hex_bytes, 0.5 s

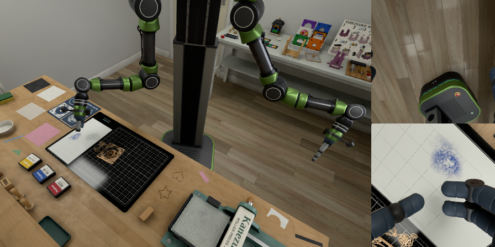R -530 824 741, -27 94 -19, -26 12 96, 17, tips 0 -18 130, 12 17 131, -12 16 130. L 724 811 631, 1 100 -1, -75 0 -66, 126, tips 0 75 145, 12 -74 147, -12 -74 147. Base. Camera 898, 3 71 70, 100 -4 0

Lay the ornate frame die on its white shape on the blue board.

4A533276D8B473279DDD4800800800800800800800800800800800800800800800000800800800800800800800800800800800800
